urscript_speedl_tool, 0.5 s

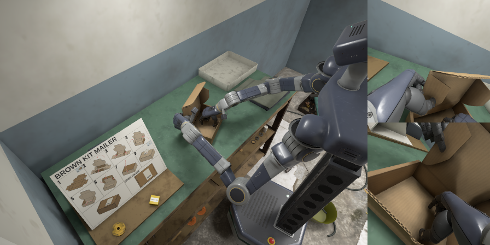R 132 993 890, 0 100 0, -97 0 23, 37, tips 14 11 124, 15 81 125, 6 43 73, -10 41 65, -22 39 58. L 5 859 833, 36 52 77, 91 0 -42, 6, tips 15 -30 124, 16 -58 124, 6 -43 70, -10 -40 63, -22 -40 57. Base. Camera 1840, -1 74 67, 100 1 0

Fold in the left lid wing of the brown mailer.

speedl(in_tool([0.000, 0.000, 0.000, 0.00, 0.00, 0.00]), a=5) # right
rq_move(158) # right
set_thumb([0.000, 0.000, 0.000]) # right
set_index([0.000, 0.000, 0.000]) # right
set_middle([0.000, 0.000, 0.000]) # right
set_ring([0.000, 0.000, 0.000]) # right
set_little([0.000, 0.000, 0.000]) # right
speedl(in_tool([-0.003, 0.008, -0.007, 0.00, 0.00, 0.00]), a=5) # left
rq_move(232) # left
set_thumb([0.000, 0.019, 0.003]) # left
set_index([-0.004, -0.015, 0.004]) # left
set_middle([0.000, 0.000, -0.001]) # left
set_ring([0.000, 0.000, 0.000]) # left
set_little([0.000, 0.000, 0.000]) # left
set_base([0.000, 0.000, 0.000])
